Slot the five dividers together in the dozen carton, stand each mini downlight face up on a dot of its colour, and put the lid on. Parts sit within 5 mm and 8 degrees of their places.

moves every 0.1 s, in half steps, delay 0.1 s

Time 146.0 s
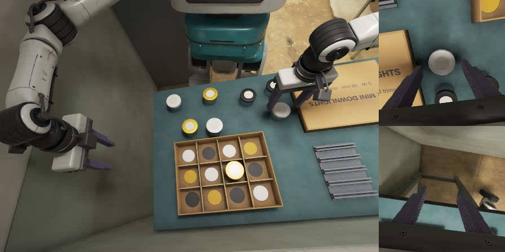C566 R416625279500600500491500600063e398566351 L556641321500600500400500491080e629557328

L500500500
hold
L500496498
L500484494
L502468486
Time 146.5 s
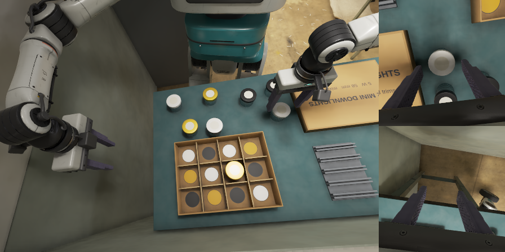C566 R416625279500600500491500600063e398566352 L556640320500600500400500491080e629557328

L502448476
L503430470
L503414464
L503406460e494462506
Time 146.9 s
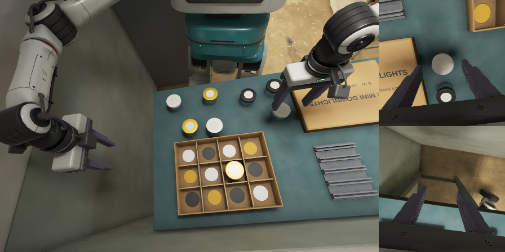C566 R416625279500600500491500600063e398566352 L556627315500600500400500491080e630554330

L503412462
L503426468
L502446476
L502464484
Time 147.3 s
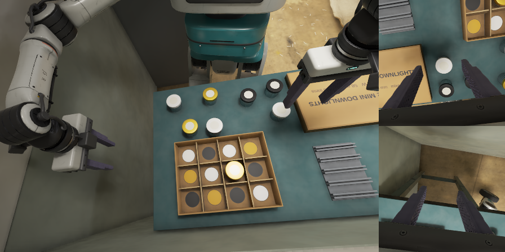C566 R416625279500600500491500600063e398566352 L557609307500600500400500491080e629547331

L500482492
hold
L500500498500498500500
hold
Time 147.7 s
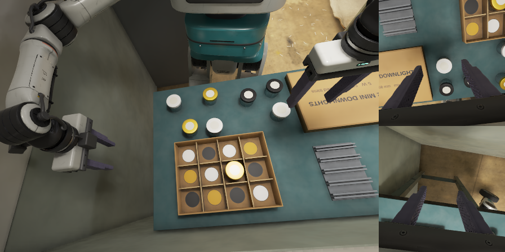C566 R416625279500600500491500600063e398566351 L557606306500600500400500491080e628546331

L500502502
L500516508
L498532516
L498552528
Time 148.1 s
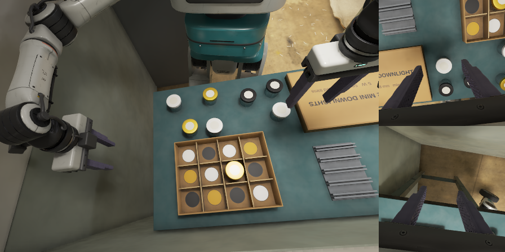C566 R416625279500600500491500600063e398566351 L557608307500600500400500490080e628546331

L497570538
L497586544e506522500
L495592546
L495584538
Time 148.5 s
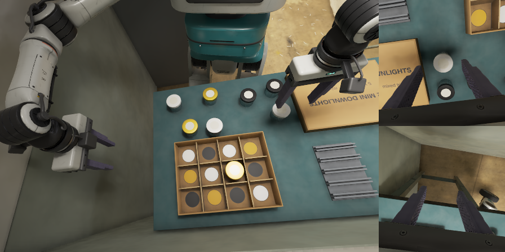C566 R416625279500600500491500600063e398566352 L556624315500600500400500490080e629551331

L498574526
L500556514
L500540508
L498520504
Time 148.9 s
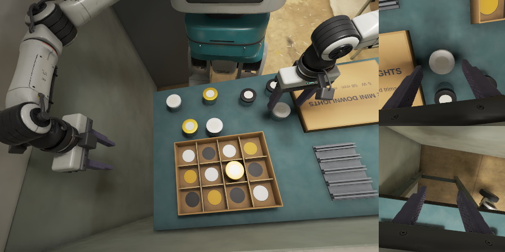C566 R416625279500600500491500600063e398566352 L556639320500600500400500490080e629556329

hold
hold
hold
L502484492
L502468484
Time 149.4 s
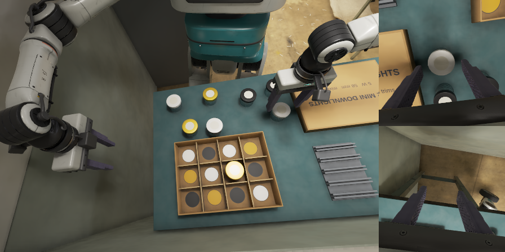C566 R416625279500600500491500600063e398566352 L556641321500600500400500490080e629558328

L502448476e502478508
L503430470e500468510
L503412464
L503406460
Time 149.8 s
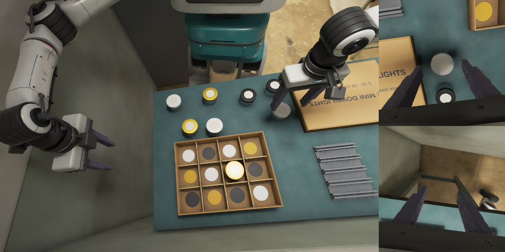C566 R416625279500600500491500600063e398566352 L556630316500600500400500490080e630553330

L503412462
L503424468
L502444476
L502464484
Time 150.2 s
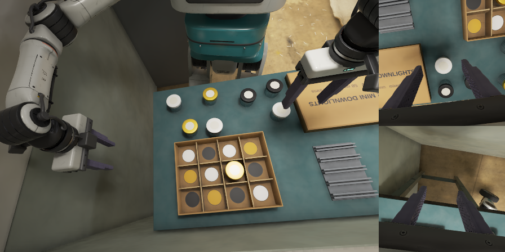C566 R416625279500600500491500600063e398566351 L557611308500600500400500490080e629548331

L502484492
L500496496
hold
hold
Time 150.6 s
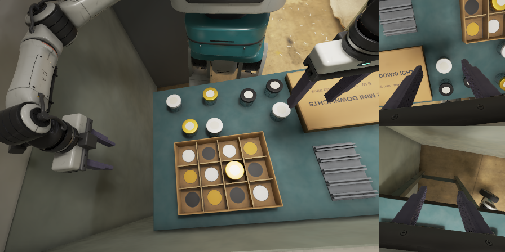C566 R416625279500600500491500600063e398566351 L557606305500600500400500490080e628546331

L500516510
L498534518500498500500e506504504
L496554528500494500500
L497570538500494500500
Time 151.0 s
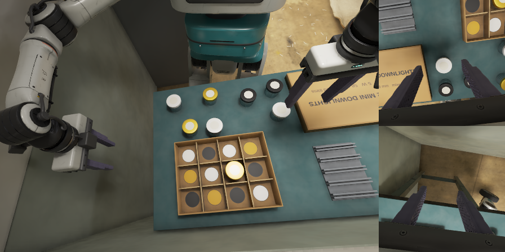C566 R416625279500600500491500600063e398566351 L557609307500600500401500490080e628547331

L497584544500494500500
L495590544500492500500
L495586538500494500500e502524492
L496574528500496500500e498522490
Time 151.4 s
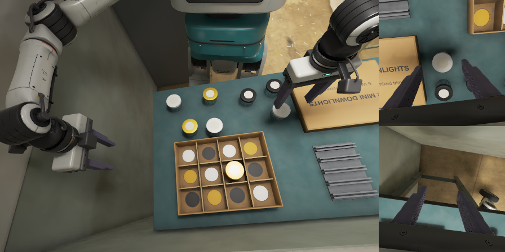C566 R416625279500600500491500600063e398566352 L556627316500600500401500484080e629552330

L498556516e496518490
L500540508e498512494
L500520502
hold
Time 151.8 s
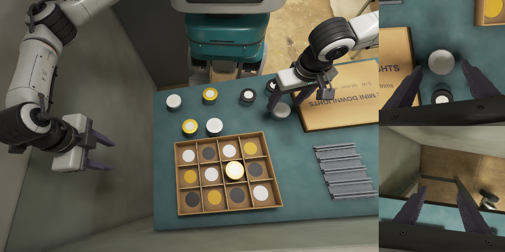C566 R416625279500600500491500600063e398566352 L556640320501600500402501482080e628556328

hold
hold
L502484492
L504468486
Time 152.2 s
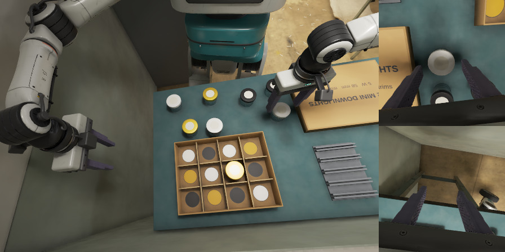C566 R416625279500600500491500600063e398566352 L556640320501600500402501483080e628556328

L504448478
L505430470
L505414462
L507406460500498500500e500468510
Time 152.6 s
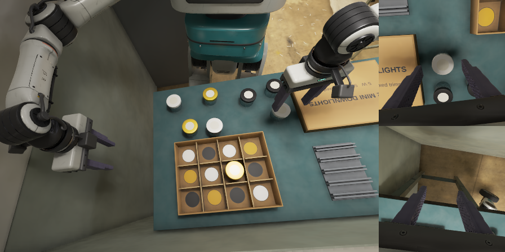C566 R416625279500600500491500600063e398566351 L557627315500600500402500482080e630553330

L507412464e498468508
L505424468500500500500e494476502
L504444476e492482498
L502464484e496486500
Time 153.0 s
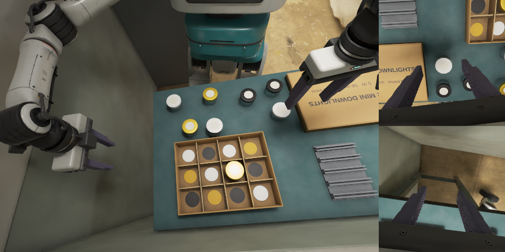C566 R416625279500600500491500600063e398566351 L558609307500600500402500482080e629547332

L502482492
hold
hold
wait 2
L498516508
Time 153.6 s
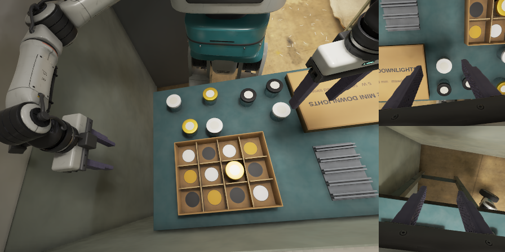C566 R416625279500600500491500600063e398566351 L558606306500600500402500482080e628545332

L496534516
L494554528
L493570536
L493586544
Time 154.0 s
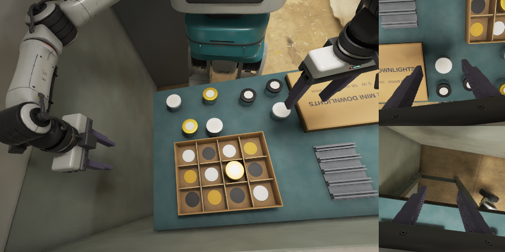C566 R416625279500600500491500600063e398566351 L558613309500600500402500482080e629548332

L493592544e502522494
L495586536
L494572526
L496556516
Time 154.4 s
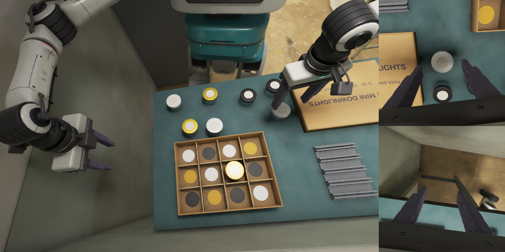C566 R416625279500600500491500600063e398566351 L556632318500600500402500482080e629553330

L498538508
L500520502
L500506500
hold
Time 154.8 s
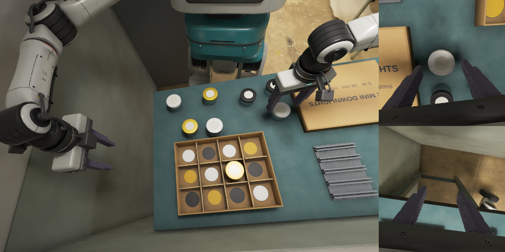C566 R416625279500600500491500600063e398566351 L556641320500600500402500482080e628557328

hold
L502484494
L502466486
L504446476
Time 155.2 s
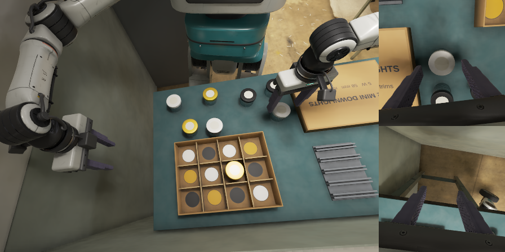C566 R416625279500600500491500600063e398566352 L556638319500600500402500482080e629556328

L505430470
L507414464e502468512
L507406460e498464510
L505412464e496470506
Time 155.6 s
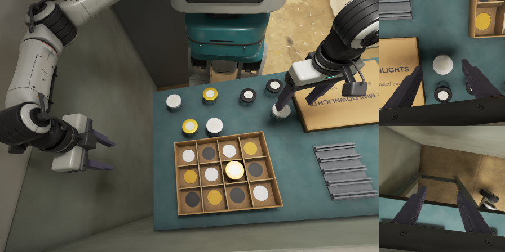C566 R416625279500600500491500600063e398566352 L557622312500600500402500482080e630552331

L505426470e494476502
L506446476
L504464484
L500482490
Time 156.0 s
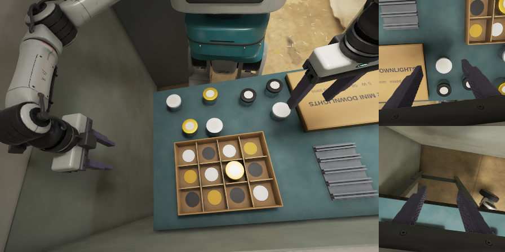C566 R416625279500600500491500600063e398566351 L558607306500600500402500482080e629546332

hold
hold
hold
L500516508
L498534518500498500500
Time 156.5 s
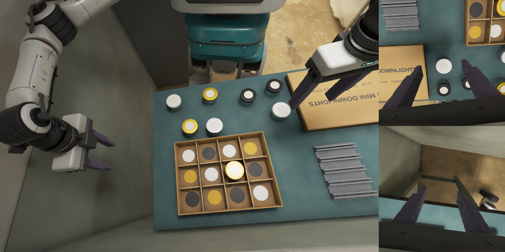C566 R416625279500600500491500600063e398566351 L558606305500600500402500482080e628545332

L495554530500494500500
L493570538500492500500
L493584544500492500500
L493592544500494502500e502522496
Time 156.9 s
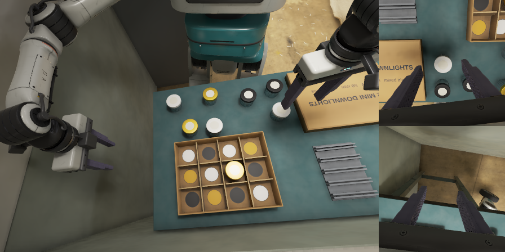C566 R416625279500600500491500600063e398566351 L557617311500600500402500478080e629549331

L493586536500494502500
L494574526
L496556516500498500500
L498538508
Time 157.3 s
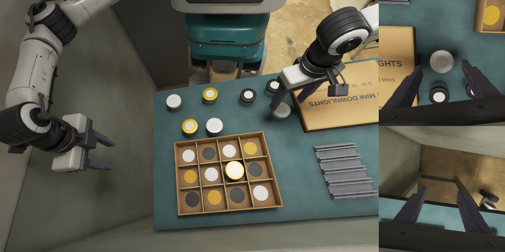C566 R416625279500600500491500600063e398566352 L556635319500600500403500474080e629554329

L500520502
hold
hold
hold
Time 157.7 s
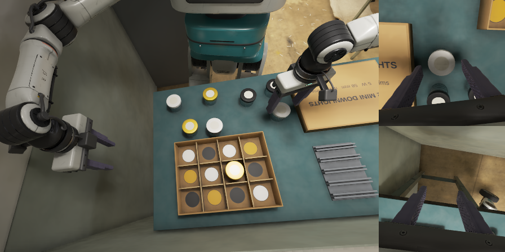C566 R416625279500600500491500600063e398566352 L556641320500600500403500474080e628556328

L502484494
L504466486
L506446478
L507430470
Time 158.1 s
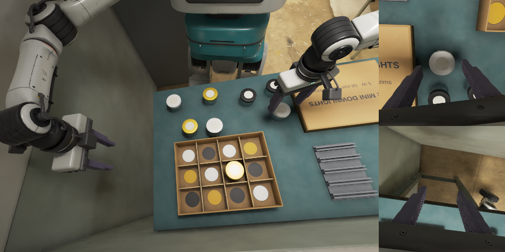C566 R416625279500600500491500600063e398566352 L556637319500600500403500474080e629555329

L509414464
L509406462e500466512
L509412464
L507424468
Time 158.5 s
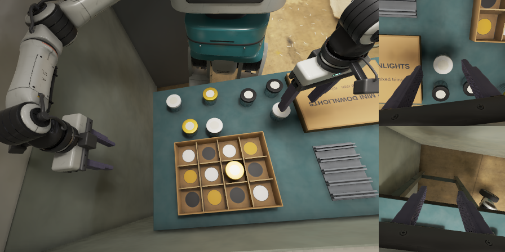C566 R416625279500600500491500600063e398566352 L558619312500600500403500474080e631550332

L506446476
L504464484
L502482492
hold
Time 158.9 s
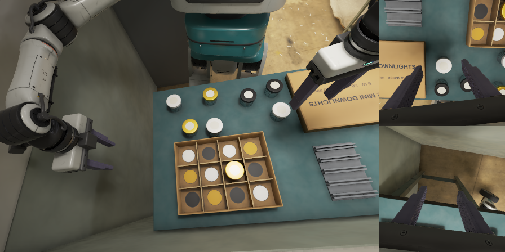C566 R416625279500600500491500600063e398566351 L559606306500600500403500474080e630546333

hold
L498516508
L496534516
L494554528
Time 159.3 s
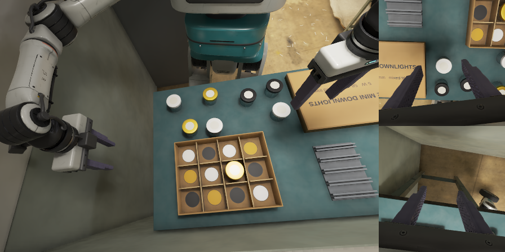C566 R416625279500600500491500600063e398566351 L559607307500600500403500474080e629546333

L491570536e502514498
L489586542
L489592542
L491586536
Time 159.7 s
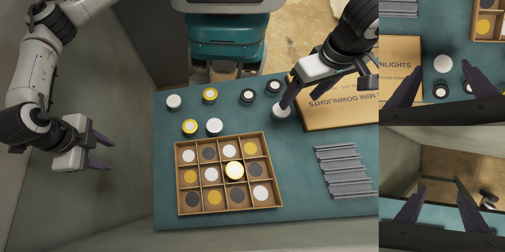C566 R416625279500600500491500600063e398566351 L557622314500600500403500474080e630550332

L492574526
L494556516
L498538508e492506492
L500520502e500500498
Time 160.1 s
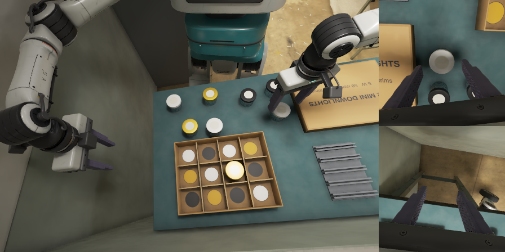C566 R416625279500600500491500600063e398566352 L556638320500600500403500474080e629556328

hold
hold
hold
L502484494
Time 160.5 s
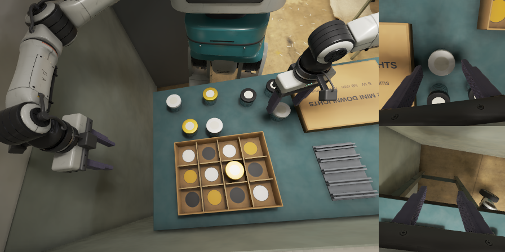C566 R416625279500600500491500600063e398566352 L556641320500600500403500474080e628556328

L504466486
L506446476
L507430470
L509414464
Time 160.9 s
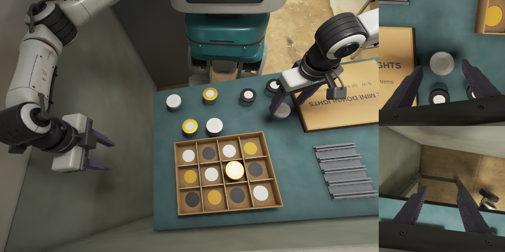C566 R416625279500600500491500600063e398566352 L556634317500600500403500474080e630554330

L511406462
L509412464e496468508
L507426468
L506446476
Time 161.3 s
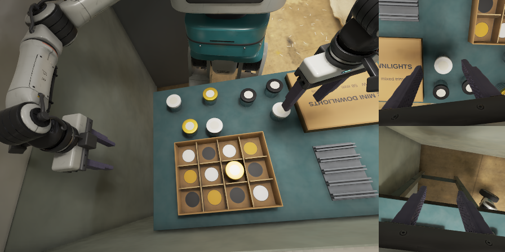C566 R416625279500600500491500600063e398566352 L558615310499600500403499474080e630549333

L506464484
L502482492
L500494498
hold
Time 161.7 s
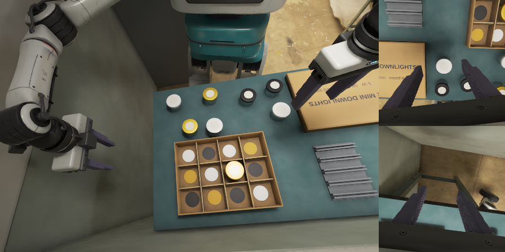C566 R416625279500600500491500600063e398566351 L560606306500600500403500474080e629546333

hold
L498516508
L496534518
L492554528
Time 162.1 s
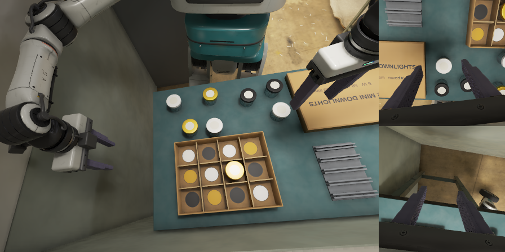C566 R416625279500600500491500600063e398566351 L559608307500600500403500474080e629546333

L491570536500498500500
L489584542e500516494
L489592544
L491586536
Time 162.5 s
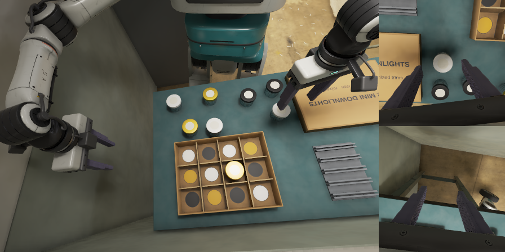C566 R416625279500600500491500600063e398566351 L557624315500600500404500473080e630550332

L492574526
L494556514
L498540508
L500520502
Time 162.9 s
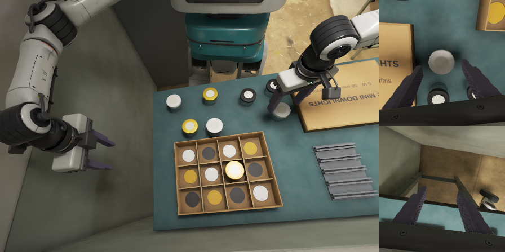C566 R416625279500600500491500600063e398566351 L556639320500600500404500473080e628555328

hold
hold
L502484494
L504466486
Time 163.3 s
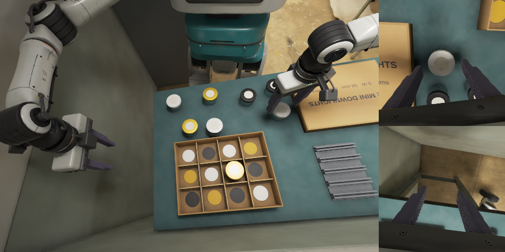C566 R416625279500600500491500600063e398566352 L556640320500600500404500473080e628556328

L506446478
L507430470e504472514
L509414464
L509406462
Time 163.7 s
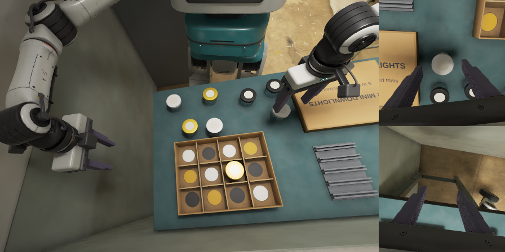C566 R416625279500600500491500600063e398566352 L557627315500600500404500473080e630553331

L509412464
L509426468
L508446476
L504464484
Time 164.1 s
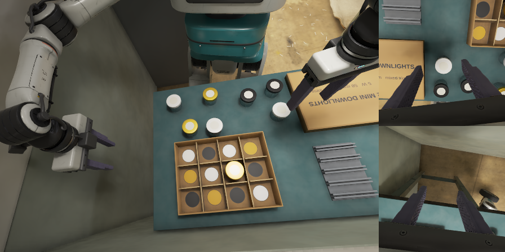C566 R416625279500600500491500600063e398566352 L559609307500600500404500473080e630548333

L502482492
L500494498
hold
hold
L498516508e500498502
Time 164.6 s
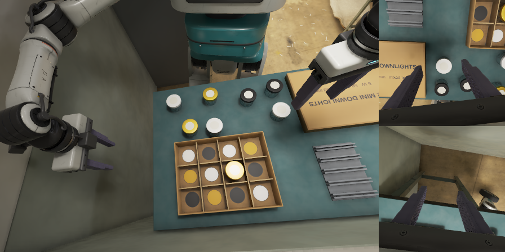C566 R416625279500600500491500600063e398566352 L559606306500600500404500473080e629546332

L496534516500498500500e502504502
L492552528500496500500e504512500
L489570536500494500500e504518496
L489586542500492500500e500522492
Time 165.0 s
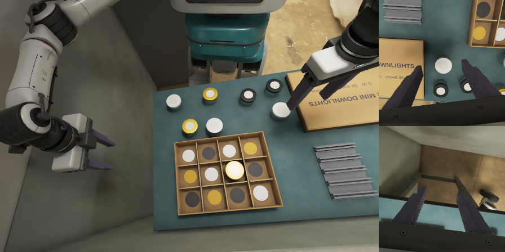C566 R416625279500600500491500600063e398566352 L558612309500600500404500472080e630547333

L489592544500492500500
L491586538500494500500
L492574526500496502500
L494556514
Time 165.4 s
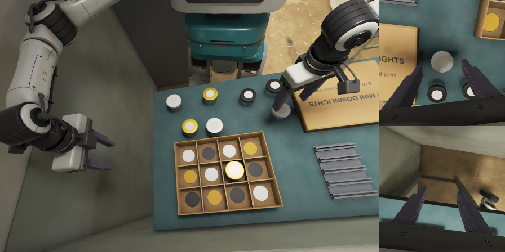C566 R416625279500600500491500600063e398566352 L556632318501600500406501466080e629553330

L498538508
L498520502
L500506500
hold
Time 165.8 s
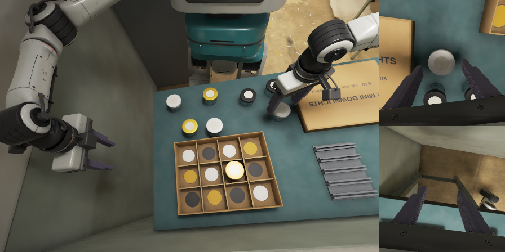C566 R416625279500600500491500600063e398566351 L555641320500600500406500466080e628556328

hold
L502484494
L504466486
L508446478e506480514
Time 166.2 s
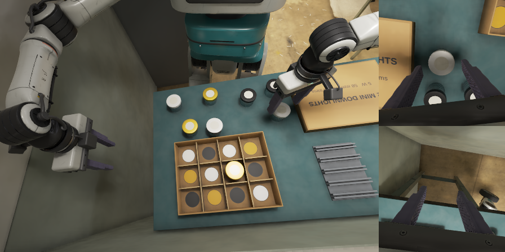C566 R416625279500600500491500600063e398566352 L556638319500600500406500466080e629556328

L512430472e506472518
L513414466
L513406462
L513412464
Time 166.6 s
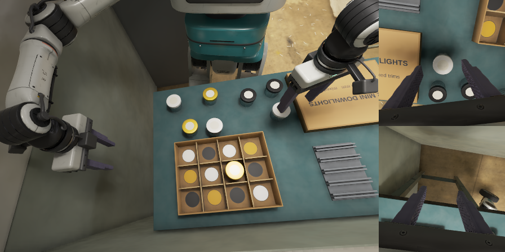C566 R416625279500600500491500600063e398566352 L558622313500600500406499466080e631551332

L511426470
L508444478
L506464484
L504482492
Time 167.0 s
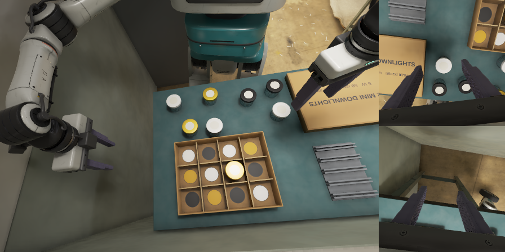C566 R416625279500600500491500600063e398566352 L560607307499600500406499466080e631547334

hold
hold
hold
L496516508
L492534516e500502500
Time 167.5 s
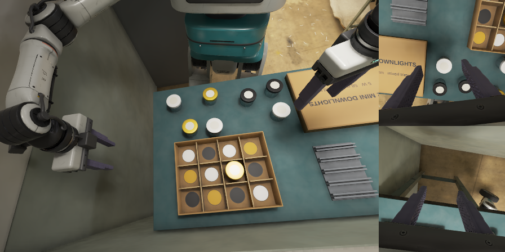C566 R416625279500600500491500600063e398566352 L561606306500600500406500466080e630546334

L490554526500498500500e502506500
L489570534
L485586542
L485592542
